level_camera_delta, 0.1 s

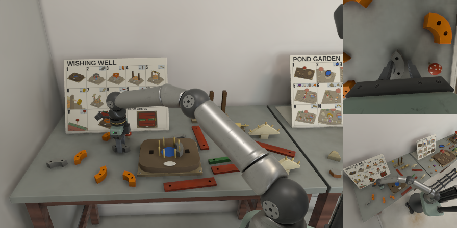R -227 695 971, 0 100 0, 10 0 99, 42. Camera 1611, 0 48 88, 100 1 0

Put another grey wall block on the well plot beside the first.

R500500500500500500471
